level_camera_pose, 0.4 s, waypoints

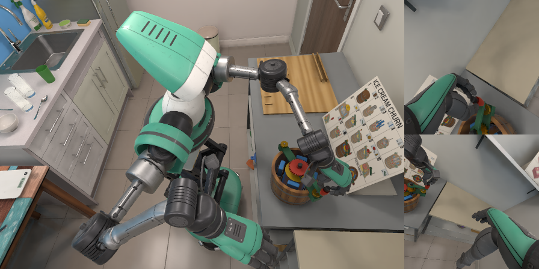R 22 573 126, 0 100 0, 94 0 -33, 96, tips 15 -12 123, 21 106 124, 4 106 125, -13 107 122, -28 104 102. L 311 758 316, -2 100 7, -89 -5 46, 18, tips 15 -30 124, 24 -63 125, 6 -64 125, -10 -41 60, -22 -40 55. Base. Camera 1004, -10 80 60, 99 13 0
R505643281500600500594500467096t500500500i500500500m500500500r500500500l500500500 L578689329498600507411495546018t500500500i500500500m500500500r500500500l500500500 B500500500

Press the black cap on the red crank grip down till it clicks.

R505643281500600500595500468096 L578688329498600507411495546018m500501500r501502504l500501504
